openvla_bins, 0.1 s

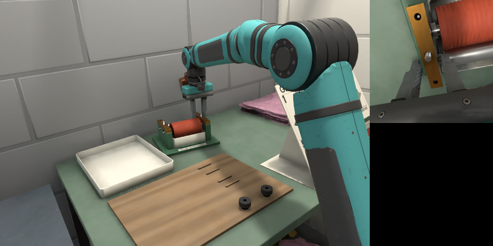R 56 -34 1072, 8 93 36, -93 20 -31, 31. Base. Camera 1256, -8 -93 -36

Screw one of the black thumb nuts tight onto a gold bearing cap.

128 122 121 128 125 127 71 128 128 128
